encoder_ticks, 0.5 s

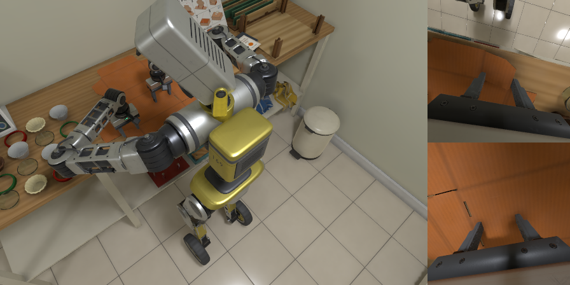R joints 84 17 -106 77 89 -72 63, 488 -59 15, 0 0 -100, 4 100 0, 70. L joints 66 47 -80 111 73 -87 61, 395 172 38, 0 -3 -100, 3 100 -3, 56. Torso joints 451. Base. Camera -356 372 1007, 40 -37 -84, -66 -75 2
3008,2238,846,2920,3056,1229,2767,70,2798,2580,1135,3312,2879,1058,2744,56,451,0,0,2048

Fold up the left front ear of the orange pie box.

2993,2232,840,2907,3051,1242,2763,70,2780,2605,1116,3291,2870,1114,2702,55,451,0,0,2048
